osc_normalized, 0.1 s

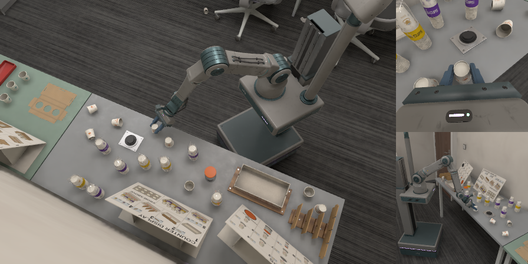R 687 -127 52, 77 5 -64, 6 -100 0, 38. Base. Camera 744 577 1443, -16 -37 -91, -88 48 -4

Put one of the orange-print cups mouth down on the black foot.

[0.055, -0.026, 0.026, 0.000, 0.000, 0.000, 0.31, 0.000, 0.000, 0.000]
